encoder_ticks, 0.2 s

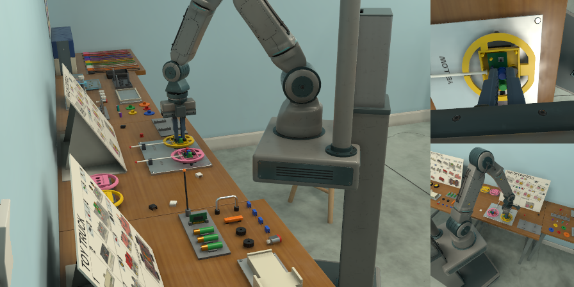R joints -12 28 -12 126 13 27 49, 458 11 43, 0 0 -100, -86 -51 0, 10. Torso joints 471. Base. Camera -94 1601 674, 24 -90 -37, -97 -25 -3
1911,2361,1908,3484,2197,2358,2603,10,471,0,0,2048

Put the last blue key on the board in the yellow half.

1911,2361,1908,3484,2197,2358,2603,25,471,0,0,2048
